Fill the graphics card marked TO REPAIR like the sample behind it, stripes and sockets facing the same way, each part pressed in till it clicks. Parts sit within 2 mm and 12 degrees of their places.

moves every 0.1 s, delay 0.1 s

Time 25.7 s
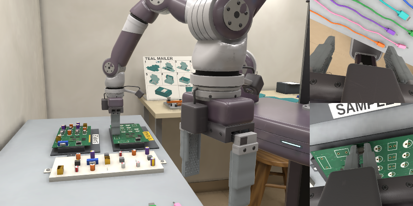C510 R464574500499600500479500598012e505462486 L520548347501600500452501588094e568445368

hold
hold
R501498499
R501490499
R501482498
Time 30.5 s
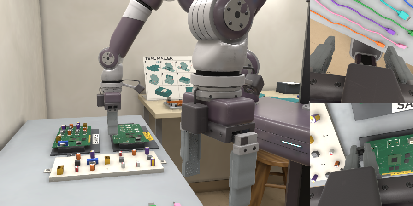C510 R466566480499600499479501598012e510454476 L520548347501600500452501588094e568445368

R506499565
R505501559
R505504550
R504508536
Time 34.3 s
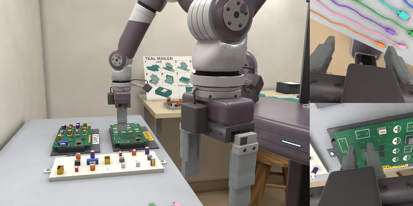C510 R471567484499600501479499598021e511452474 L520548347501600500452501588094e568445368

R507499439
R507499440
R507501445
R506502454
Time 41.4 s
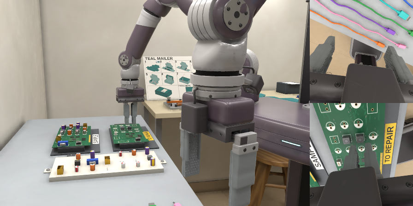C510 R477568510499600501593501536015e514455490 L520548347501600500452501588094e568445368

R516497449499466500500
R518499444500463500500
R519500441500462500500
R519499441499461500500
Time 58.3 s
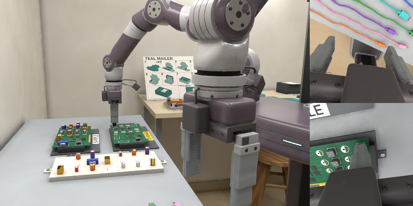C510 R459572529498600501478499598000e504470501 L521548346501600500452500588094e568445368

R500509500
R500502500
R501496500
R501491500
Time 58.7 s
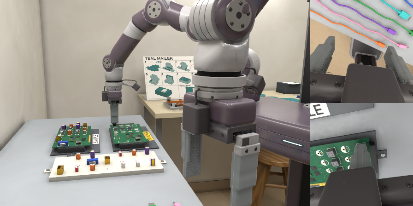C510 R459572529499600500478500598000e504469501 L520549347501600500452501588094e568446368

R501491499
hold
hold
R501499500
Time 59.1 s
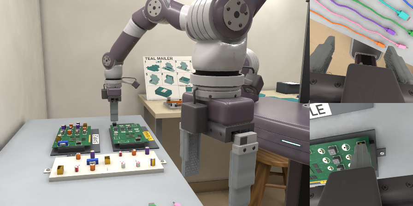C510 R459570529499600500478500598000e505468501 L520548347501600500452501588094e568446368

R501498498500499500539
R501495488500494500500
R501492475500487500500
R500492460500480501500
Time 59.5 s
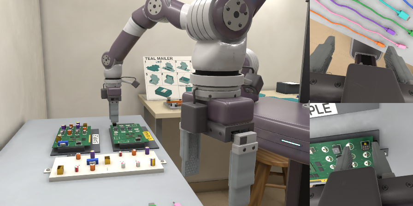C510 R459569524499600500468500595039e505466497 L520548347501600500452501588094e568446368

R500495448500474500500
R500497440500470500500
R499499437499469500500
R499499436499468500500
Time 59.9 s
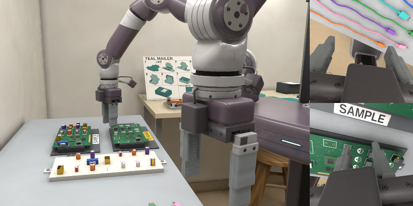C510 R458567499499600500432499573039e505460484 L520548347501600500452501588094e568446368

R500499436499467500500
R500499436499467500500
R499499435499468500500
R499499435499468500500
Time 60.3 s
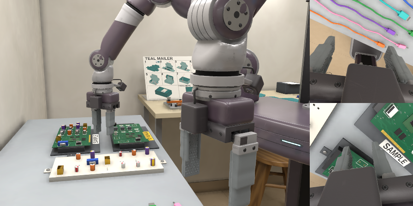C510 R457567471499600500405499532039e504458469 L520548347501600500452501588094e568446368

R499500437499468500500
R499501443499471500500
R499502452499476500500
R500506465499482500500
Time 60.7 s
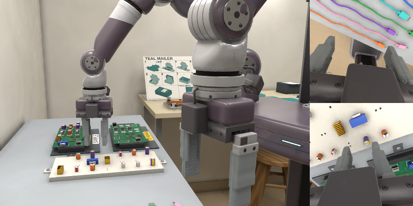C510 R456568447499600500400499490039e504460455 L520548347501600500452501588094e568445368

R500509476499488500500
R500506488499494500500
hold
hold
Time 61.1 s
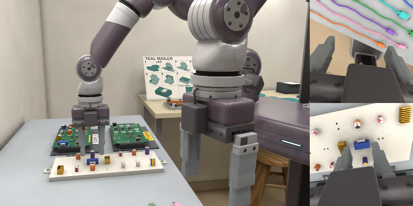C510 R456571440500600499402499479039e502462452 L520548347501600500452501588094e568445368

R501499500
R501501500
R501507500
R501513500
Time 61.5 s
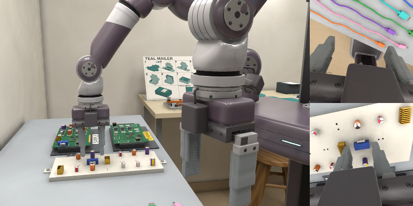C510 R456572440500600499402499479039e502463452 L520548347501600500452501588094e568445368

R501513500
R501509500
hold
R500500500
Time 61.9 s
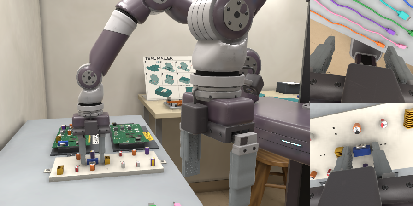C510 R456577440500600499402500479039e500466451 L520548347501600500452501588094e568445368

hold
hold
R501499500500500500461
hold
hold
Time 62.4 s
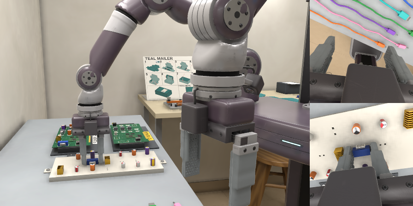C510 R456577440500600499402499479030e500466451 L520548347501600500452501588094e568445368

hold
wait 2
R501490501
R502480502
R506476511
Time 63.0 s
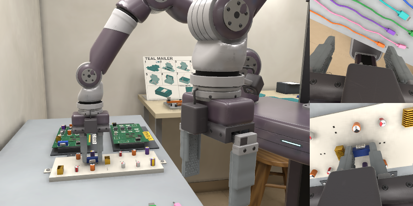C510 R456573440499600499402499479030e502463452 L520548347501600500452501588094e568445368

R511478522
R515484534
R519491544
R522496551
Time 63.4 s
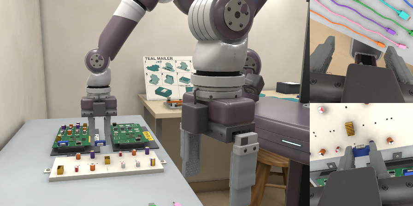C510 R462566454499600499402499479030e508456460 L520548347501600500452501588094e568445368

R523499554
R521501549
R518503541
R514509530
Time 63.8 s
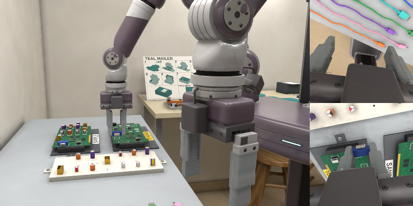C510 R470566475499600499402499479030e512453471 L520548347501600500452501588094e568446368

R510512520
R505508510
R502503503
hold
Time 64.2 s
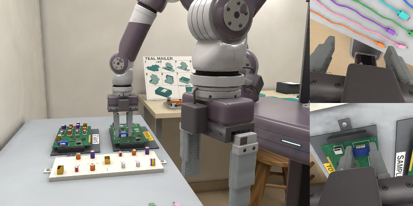C510 R473570481500600499402500479030e511454474 L520548347501600500452501588094e568446368

hold
R501503500
R501507500
R501508500
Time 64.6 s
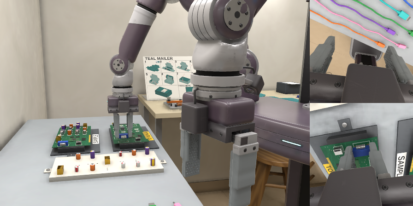C510 R473572481500600499402500479030e510456475 L520548347501600500452501588094e568446368

R501507500
hold
hold
R501500500
hold
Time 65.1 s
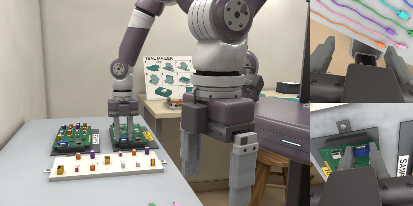C510 R473574481500600500402499479030e509457475 L520548347501600500452501588094e568446368

R501501500
R501504500
R501508500
R501504500
R501500500500500500500
R501499500
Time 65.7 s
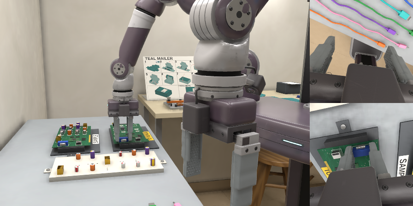C510 R473574481499600500402499479030e509457475 L520548347501600500452501588094e568446368

hold
hold
R502499500500500500510
R501499500500500500506
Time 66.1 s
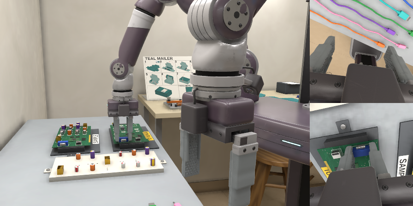C510 R473574481499600500402499479030e509457475 L520548347501600500452501588094e568446368

hold
hold
R501498499
R501492499
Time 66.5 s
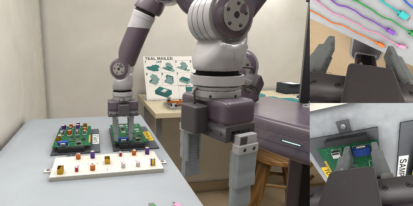C510 R473574481499600500402499479036e509457475 L520548347501600500452501588094e568446368

R501487500
R502490500
R501496500
hold
